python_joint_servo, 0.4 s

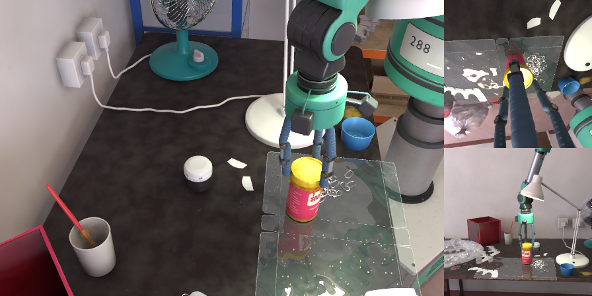R joints -6 21 36 98 5 29 6, 625 72 133, -6 4 -100, -9 -100 -3, 70. Torso joints 149. Camera 1130 454 756, -44 -58 -68, -79 61 0
arm.servo_j([-0.098, 0.369, 0.621, 1.705, 0.094, 0.502, 0.101])
arm.gripper.move(0.070)
torso.move(0.149)

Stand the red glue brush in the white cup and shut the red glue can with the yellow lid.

arm.servo_j([-0.098, 0.381, 0.626, 1.697, 0.095, 0.493, 0.100])
arm.gripper.move(0.061)
